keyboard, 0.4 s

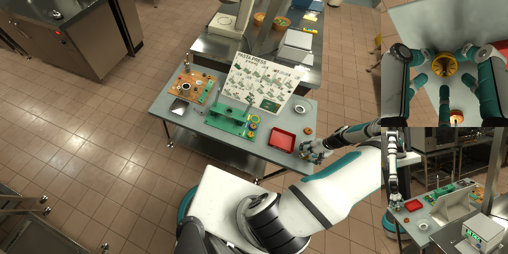R 681 849 278, 0 100 0, 1 0 100, 59, tips 0 -38 147, 36 -11 147, 22 30 147, -22 30 147, -36 -11 147. Base. Camera 890, 0 88 47, 100 0 0

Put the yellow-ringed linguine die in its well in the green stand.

> f16 z3
